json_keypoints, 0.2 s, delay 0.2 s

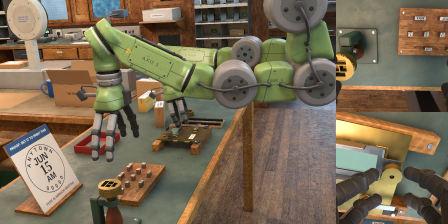R 485 -237 65, -22 -6 -97, 24 -97 0, 28, tips 18 -22 146, 18 22 147, -18 22 146, -18 -21 146. L 483 285 186, 0 0 -100, 0 -100 0, 126, tips 18 74 147, 18 -74 147, -18 -74 147, -18 74 147. Base. Camera 55 1064 535, 33 -89 -30, -94 -33 -7
{"right": {"points": [511.3, -229.8, 181.5, 479.2, -213.0, 64.6, 490.7, -260.0, 64.7], "thumb": [17.9, -22.4, 146.3], "index": [18.4, 22.0, 147.0], "middle": [-18.4, 22.0, 146.4], "ring": [-18.4, -21.3, 146.2]}, "left": {"points": [483.3, 284.8, 305.6, 483.1, 211.9, 185.5, 483.2, 358.0, 185.6], "thumb": [18.4, 74.0, 146.6], "index": [18.4, -74.1, 146.5], "middle": [-18.4, -74.1, 146.5], "ring": [-18.4, 74.1, 146.5]}, "base": [0.0, 0.0, 0.000]}

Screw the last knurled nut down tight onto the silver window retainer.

{"right": {"points": [510.1, -233.2, 181.8, 481.8, -216.0, 64.9, 485.2, -254.6, 64.8], "thumb": [18.5, -18.2, 146.3], "index": [18.4, 16.0, 146.0], "middle": [-18.4, 17.0, 146.4], "ring": [-18.4, -17.3, 146.2]}, "left": {"points": [483.6, 284.6, 305.4, 483.2, 211.7, 185.3, 483.3, 357.8, 185.4]}, "base": [0.1, 0.0, 0.000]}
